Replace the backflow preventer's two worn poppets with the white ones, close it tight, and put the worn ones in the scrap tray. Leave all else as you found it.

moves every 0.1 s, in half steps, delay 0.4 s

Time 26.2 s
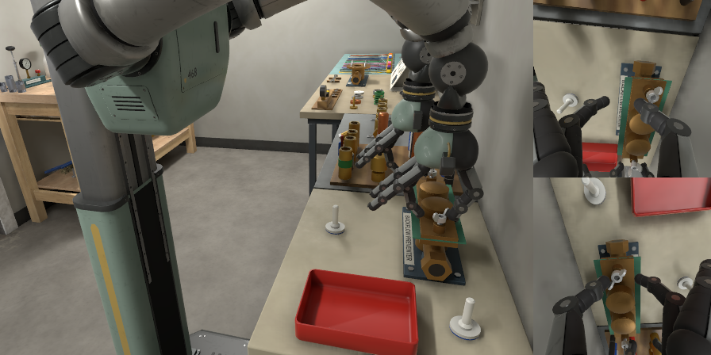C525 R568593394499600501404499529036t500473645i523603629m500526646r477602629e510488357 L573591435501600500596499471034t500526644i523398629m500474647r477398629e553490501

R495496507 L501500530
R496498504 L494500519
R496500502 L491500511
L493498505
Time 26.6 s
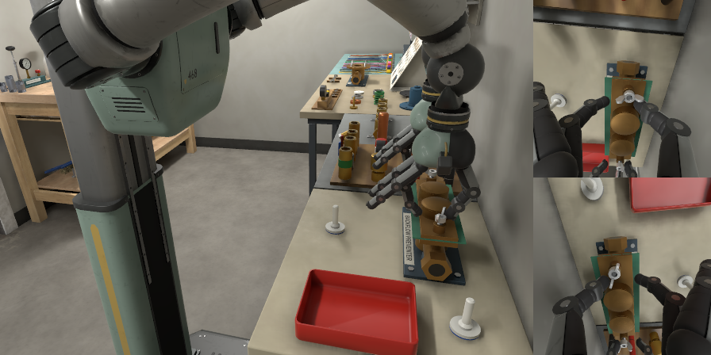C525 R567593395499600501404499529036t500473645i523603629m500526646r477602629e510488357 L581592435500600500596500471035t500527645i523398629m500474647r477398629e554490500

R498498496
R500498482 L500498496
R502498466t500501500m500499500 L503498492502500502500t500499500m500502500
R502496462503500508500t500504500m500496500 L511498493503500508500t500496500m500505500
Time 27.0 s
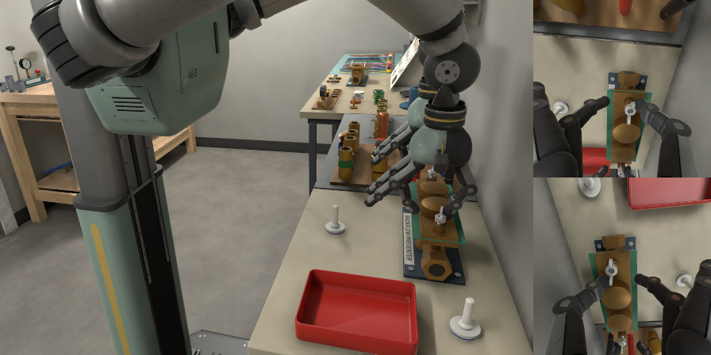C525 R567593397500600501404499529036t500473645i523603629m500526646r477602629e511488358 L581592440501600500596499471035t500527645i523398629m500474647r477398629e554490505

R504494466506500517500 L519496494504500515500
R504496482505500513500t500504500m500496500 L515496496505500513500t500496500m500505500
Rt500504500m500496500 Lt500496500m500505500
Rt500504500m500496500 Lt500496500m500504500
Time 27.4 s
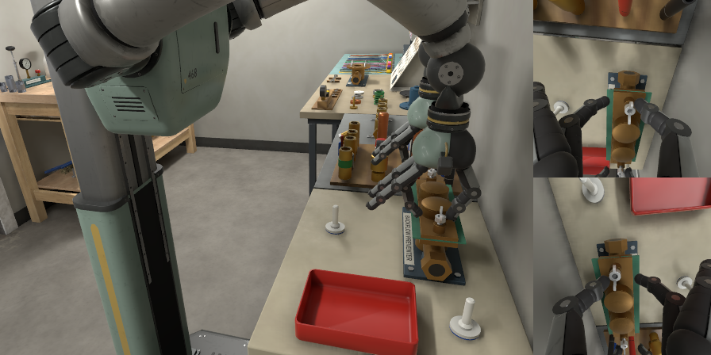C525 R567593393500600501404499529036t500473645i523603629m500526646r477602629e510488356 L581592439500600500596500471035t500527645i523398629m500474647r477398629e554490503

Rt500504500m500496500 Lt500496500m500503500
Rm500496499 Lt500495498i500501501m500509497r500501501
Rt500511496i500497503m500484494r500497502 Lt500500501i500500499m500501500r500500499
Rt500502500i500500499m500499500r500500499 Lt500499500i500500499m500503499r500500499
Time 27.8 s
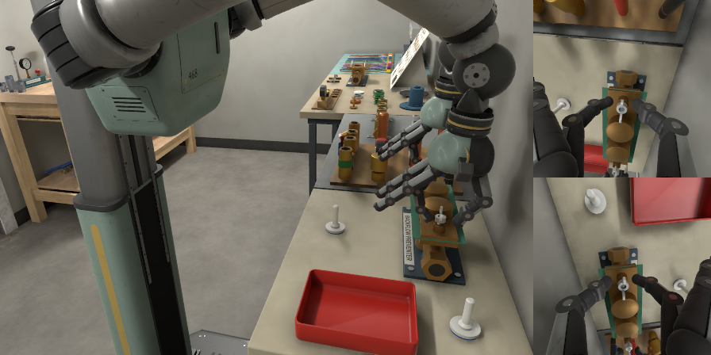C525 R569592388491600504405490529027t500477645i523603629m500521646r477602629e511489357 L585592438492600503595509471025t500523645i523398629m500480647r477398629e554492498

Rt500505498i500499501m500493498r500499501 Lt500493498i500503503m500509497r500503503
R496498502500506500500t500498502i500501499m500505503r500503498 Lt500498500i500499499m500501501r500499499
R494498501500516500500t500501501m500500502 Lt500496501m500502502
R494500499500516500500t500501502m500500503 Lm500500502
